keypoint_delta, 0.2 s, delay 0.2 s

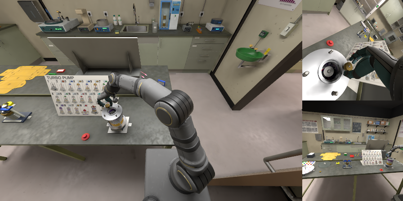R -268 486 373, -3 100 1, -100 -3 2, 34, tips 12 16 105, 20 62 105, 5 62 105. Base. Head 0 50. Camera 687, 0 77 64, 100 0 0

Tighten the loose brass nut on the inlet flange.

R501502508488502528507499450t500500500i500500500m500499500 B500500500
